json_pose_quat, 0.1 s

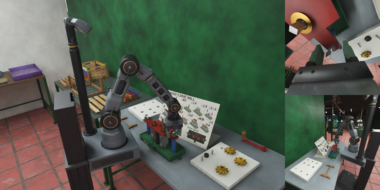R 402 -86 164, -1 -1 -100, 99 -16 -1, 56. Base. Camera -99 -1101 918, 28 87 -40, 94 -33 -7
{"arm": {"position": [0.402, -0.086, 0.164], "rotation": [0.000, -0.763, -0.646, 0.005], "gripper": 0.056}, "base": [0.000, 0.000, 0.000]}

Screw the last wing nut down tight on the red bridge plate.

{"arm": {"position": [0.402, -0.086, 0.165], "rotation": [0.001, -0.583, -0.812, 0.004]}}
